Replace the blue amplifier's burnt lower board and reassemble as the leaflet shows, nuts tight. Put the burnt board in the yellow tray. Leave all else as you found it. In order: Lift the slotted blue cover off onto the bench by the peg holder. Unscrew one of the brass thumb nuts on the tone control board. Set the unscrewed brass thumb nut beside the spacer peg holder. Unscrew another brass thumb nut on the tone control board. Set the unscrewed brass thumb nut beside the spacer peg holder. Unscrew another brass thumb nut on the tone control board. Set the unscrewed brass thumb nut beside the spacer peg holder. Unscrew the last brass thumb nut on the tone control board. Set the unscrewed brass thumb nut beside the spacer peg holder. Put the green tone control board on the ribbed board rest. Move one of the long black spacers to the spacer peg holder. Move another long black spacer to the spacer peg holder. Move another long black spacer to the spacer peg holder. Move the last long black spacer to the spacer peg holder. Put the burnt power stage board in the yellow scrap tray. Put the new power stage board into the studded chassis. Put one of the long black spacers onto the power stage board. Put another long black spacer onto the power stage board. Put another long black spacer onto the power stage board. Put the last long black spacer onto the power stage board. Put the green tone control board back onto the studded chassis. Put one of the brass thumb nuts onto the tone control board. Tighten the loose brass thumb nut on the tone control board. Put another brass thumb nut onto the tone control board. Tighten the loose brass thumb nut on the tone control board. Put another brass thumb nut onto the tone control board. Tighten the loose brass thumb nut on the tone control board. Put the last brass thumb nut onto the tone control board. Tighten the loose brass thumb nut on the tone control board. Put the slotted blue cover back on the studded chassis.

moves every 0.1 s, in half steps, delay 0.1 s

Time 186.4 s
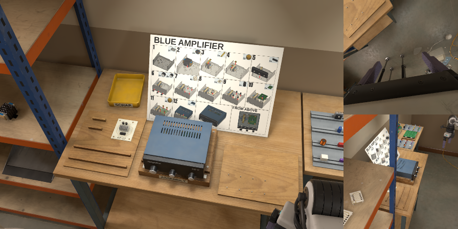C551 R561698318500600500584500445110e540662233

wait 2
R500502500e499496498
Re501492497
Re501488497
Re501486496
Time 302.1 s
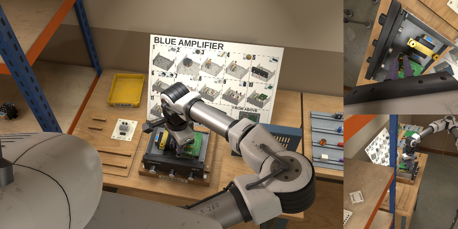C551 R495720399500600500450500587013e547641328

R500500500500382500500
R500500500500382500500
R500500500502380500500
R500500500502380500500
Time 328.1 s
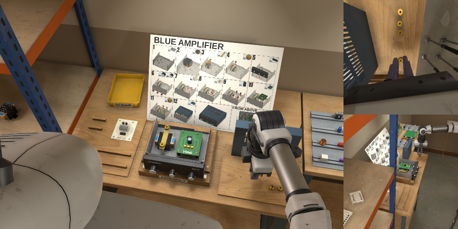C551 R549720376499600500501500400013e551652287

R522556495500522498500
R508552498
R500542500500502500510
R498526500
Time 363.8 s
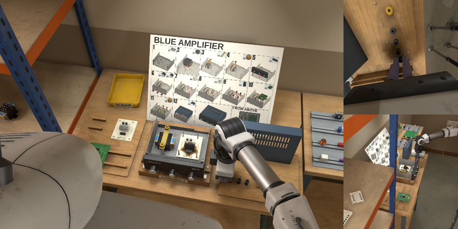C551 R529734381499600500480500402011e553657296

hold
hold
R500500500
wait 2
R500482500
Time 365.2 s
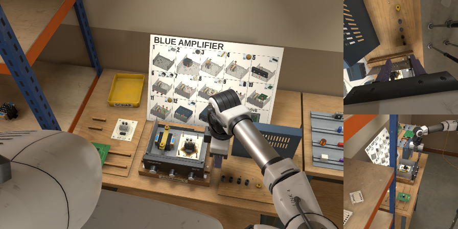C551 R523713388500600500480500402057e552646303

R420496566500500500534
R427502560
R439502549
R458500534
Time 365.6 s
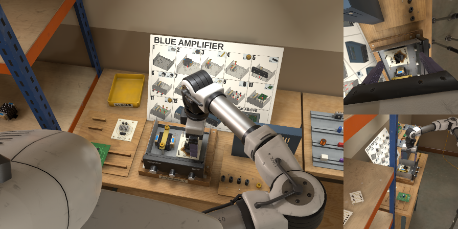C551 R508711402500600500480500402098e549645322

R475498523
R487498511
hold
hold
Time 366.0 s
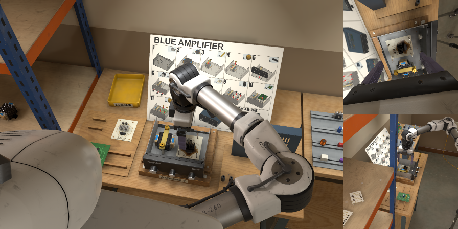C551 R501711407500600500480500402098e547644330

hold
R510518497
R518534495
R514542497
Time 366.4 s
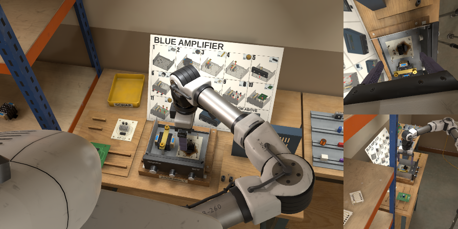C551 R502714407500600500480500402098e547645329

R506544498
R502544498
R500542500
R500536500
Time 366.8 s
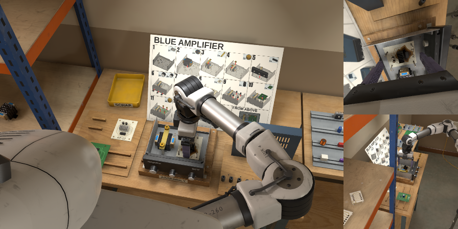C551 R504722406500600500480500402098e548650329

R500528500
R500518500
R500510500
hold
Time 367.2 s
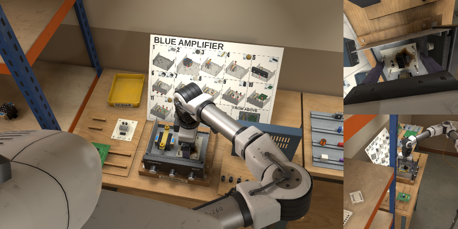C551 R504728406500600500480500402098e549653330

hold
R500500500500500500485
hold
hold
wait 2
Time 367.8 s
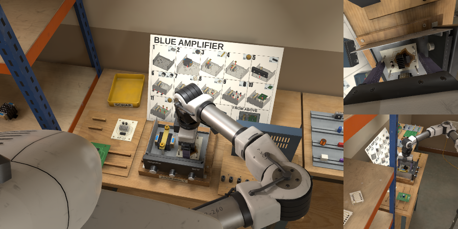C551 R504729406500600500480500402087e549653330

hold
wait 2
R500486500
R500470500
R500452500
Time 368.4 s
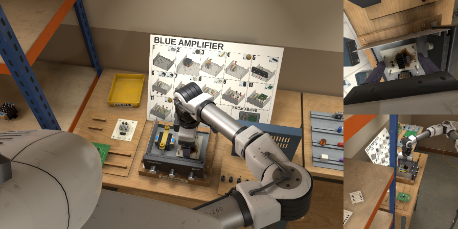C551 R504727406500600500480500402087e549653330

R498440500
R494438504
R485446509
R465462520
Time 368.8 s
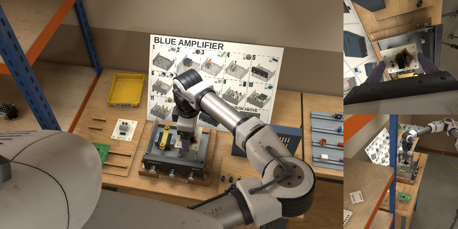C551 R503716406500600500480500402087e548647329

R444478531498498500500
R419490544500496500500
R403498553500494500500
R395500556
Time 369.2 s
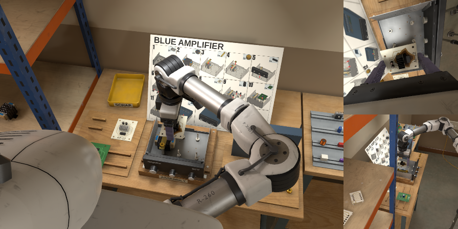C551 R489710415500600500482500402087e543643340

R393500558502496500500
R395502560502494500500
R398504565
R408512575500496502500
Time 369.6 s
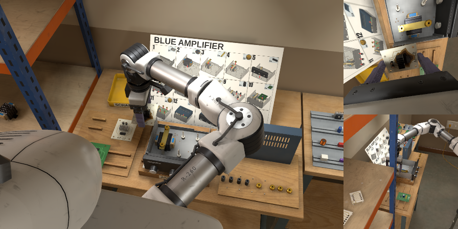C551 R466710428501600500486500401087e529644360

R419520588502494502500
R439530599502494500500
R456536606502494500500
R474542611502496500500
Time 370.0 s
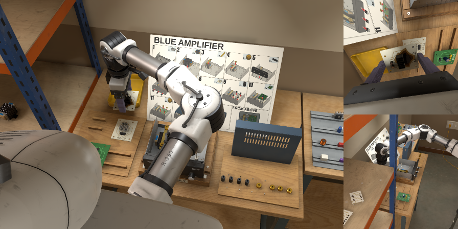C551 R450715447500600499490499401087e510649378

R484546611502496500500
R491544600502496500500
R493536584504496500500
R497524560
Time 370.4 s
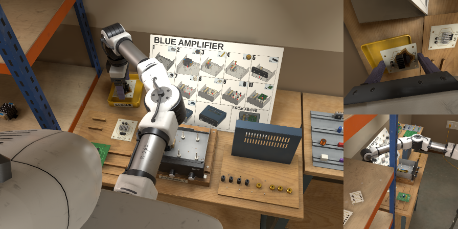C551 R446725469499600498493498400087e488658389

R500514536502498498500
R503506518
R502502506
R502500502502500500500
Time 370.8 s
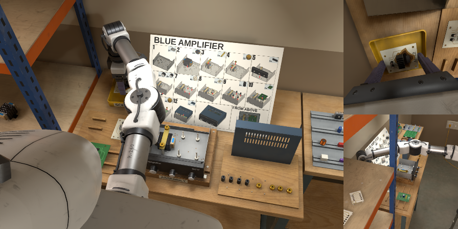C551 R445727476500600499494499400087e475662391

hold
hold
R500518500500504500500
R500536500500508500500
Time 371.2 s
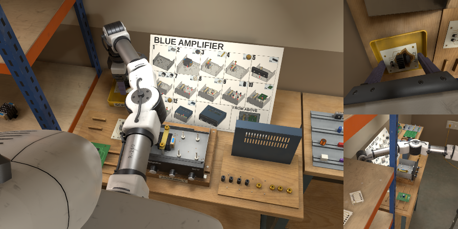C551 R446728476500600500494500400087e476662391

R500542500
R500534500
R500520500
hold
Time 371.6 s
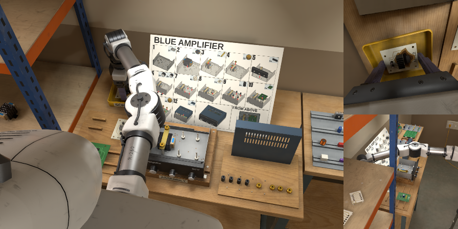C551 R446736476500600500490500400087e475666391

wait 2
R500502500
R500504500
R500508500
R500510500
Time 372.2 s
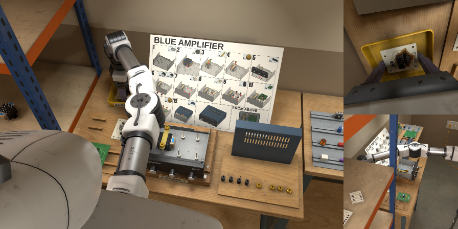C551 R446736476500600500490500400087e475667391

R500510500
R500510500
R500510500
R500500500
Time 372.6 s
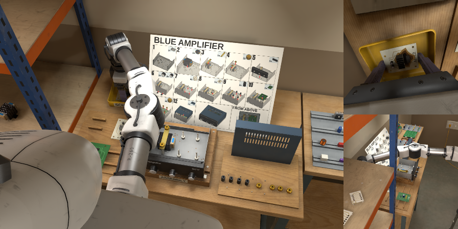C551 R446738476500600500490500400087e474668391

hold
hold
hold
hold
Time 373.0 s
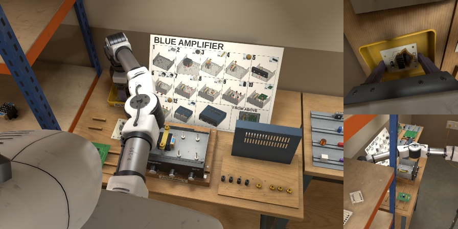C551 R446738476500600500490500400087e474668391

hold
R500500500500500500510
R500500500500500500508
hold
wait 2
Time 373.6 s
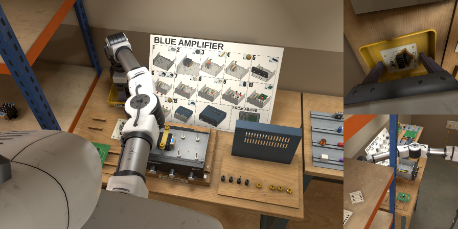C551 R446738476500600500490500400097e474668391

hold
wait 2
R500478500
R500456500
R500438494
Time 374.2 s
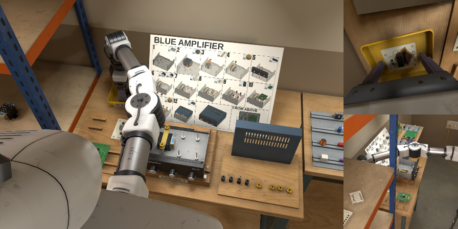C551 R446735476500600500490500400095e475667391

R501434484500500500515
R502448462500502500500
R503466436498504500500
R505476408498506500500
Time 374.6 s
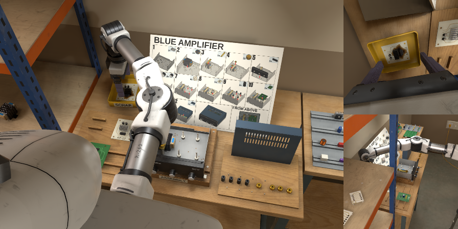C551 R446723470500600501489501401108e483659390

R504482388500508502500
R505484378500508502500
R505484378498508500500
R506488392496508500500
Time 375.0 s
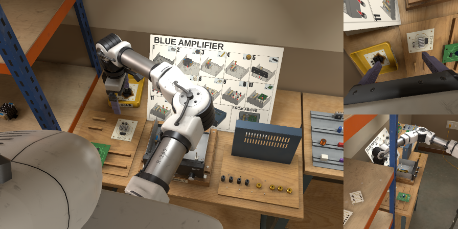C551 R447719446500600501484501401110e505652381

R505490412
R501494440498504502500
R500496466
R501498484
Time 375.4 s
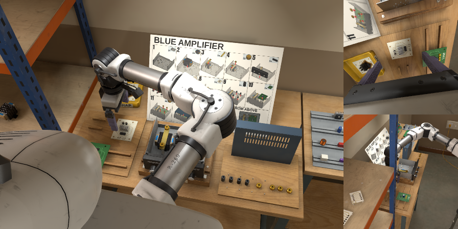C551 R448717430500600501480501402110e516647373

hold
hold
hold
R500520504500500500488
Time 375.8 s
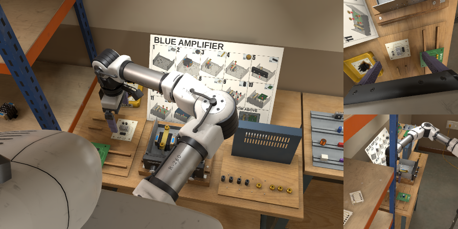C551 R448716429500600500480500402110e518647372

R500540508
R499552510
R499554510500502498500
R500552506
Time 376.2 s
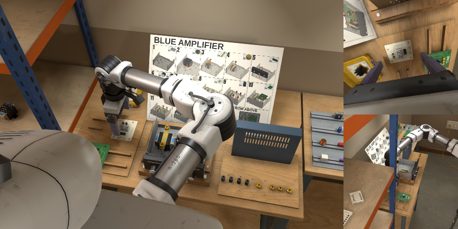C551 R448725430500600500480500402098e517651374

R500546502500500500500
R502540500
R502532500
R500518500
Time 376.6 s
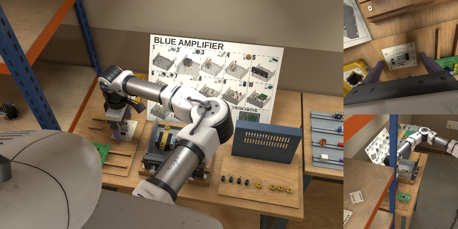C551 R448735431500600500479500402098e516656375

hold
R500500500
R500500500
hold
R500504500
R500508500
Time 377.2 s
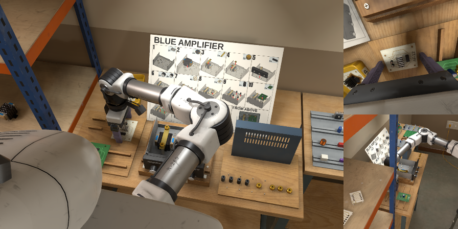C551 R448736431500600500479500402098e516657375

R500510500
R500508500
R500500500
hold
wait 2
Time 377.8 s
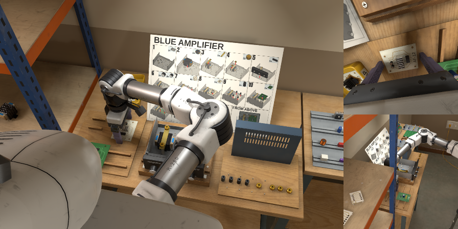C551 R448738431500600500479500402098e515658375

hold
hold
R500500500500500500482
hold
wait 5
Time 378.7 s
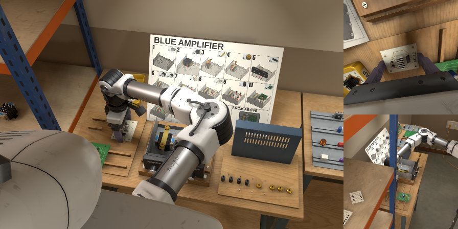C551 R448738431500600500479500402087e515658375

hold
R500488500
R500474500500500500504
R502454498
R506438496
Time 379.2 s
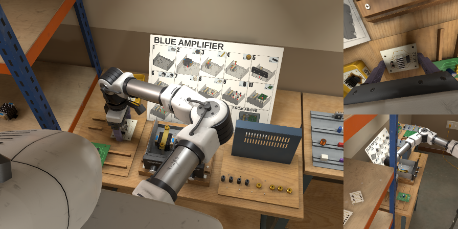C551 R448735431500600500479500402087e516656375

R523428485
R539426474
R558430463
R573438456
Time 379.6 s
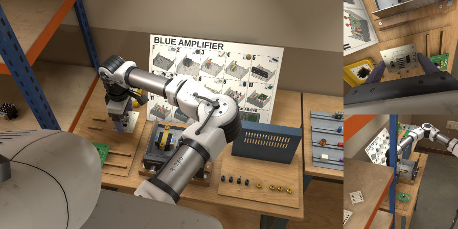C551 R452720428500600500479500402087e521648370

R587456455
R596476457
R606492458
R610498458
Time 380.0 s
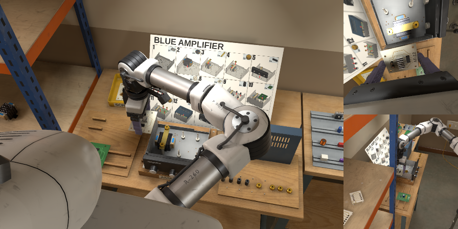C551 R468711419500600500479500402087e534642354

R600500461
R582502468
R557502477
R535500486
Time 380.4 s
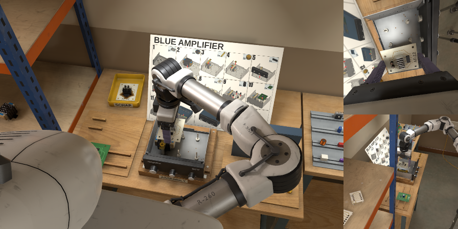C551 R492710410500600500479500402087e544642337

R514500495
R504500500
hold
hold
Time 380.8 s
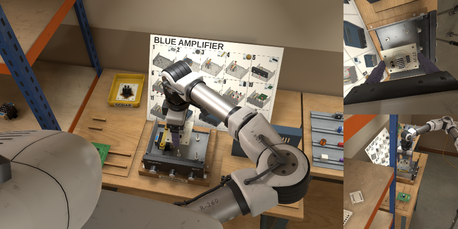C551 R496710408500600500479500402087e546642333

R512508497
R524520495500498500500
R532528494
R532532494
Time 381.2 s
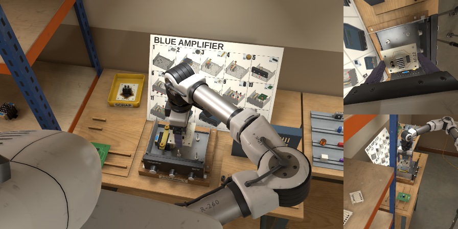C551 R499712407500600500480500402087e546643331

R522532497
R510530499
R504518500
hold
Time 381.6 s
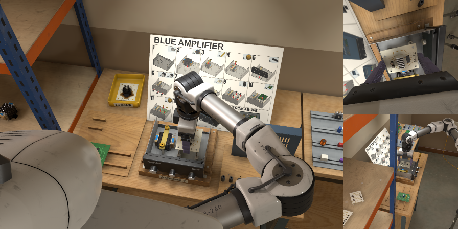C551 R504718406500600500480500402087e548647329

hold
hold
R500502498
R500504498
R500506500
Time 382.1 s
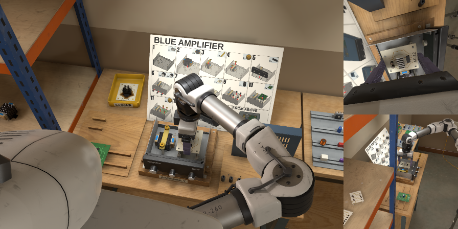C551 R504720406500600500480500402087e548647329

R500508500
R500510500
R500510500
R500510502
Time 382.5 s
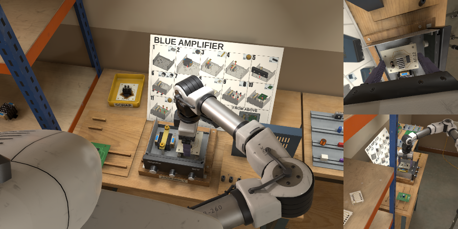C551 R504722406500600500480500402087e548648329

R500510500
R500510500
R500510500
R500510500
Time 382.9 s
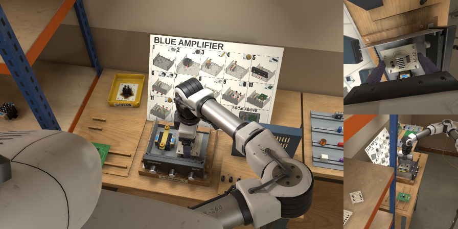C551 R504724406500600500480500402087e548649329

R500510500
R500510500
R500510500
R500510500
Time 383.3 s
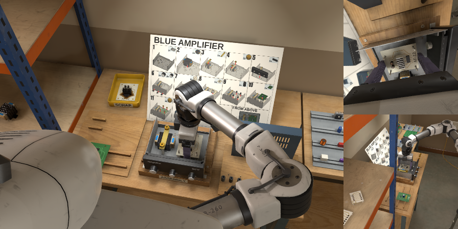C551 R504727406500600500480500402087e548650330

R500510500
R500510500
R500510500
R500508500
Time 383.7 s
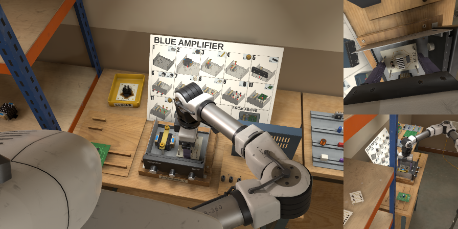C551 R504729406500600500480500402087e548652330

hold
R500500500
hold
hold
hold
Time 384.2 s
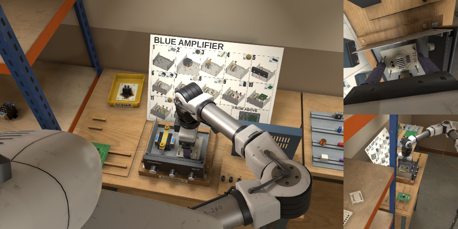C551 R504729406500600500480500402087e548652330

hold
hold
R500500500500500500511
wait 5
R500494500
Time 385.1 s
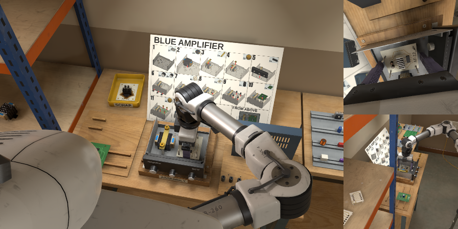C551 R504729406500600500480500402098e548652330

R500482500
R500466500
R500450500
R502444496
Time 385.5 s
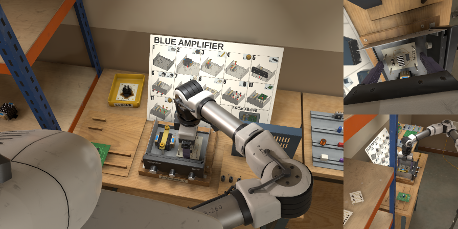C551 R504726406500600500480500402098e548649330

R506446492
R517456483500500500460
R530470470500500500460
R547484452500500500460
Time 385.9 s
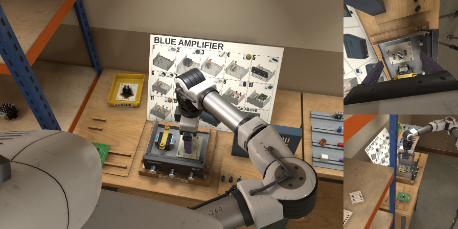C551 R506713404500600500480500402098e548644326

R564496437500500500460
R570500430500500500460
R568500432498500500465
R557506441
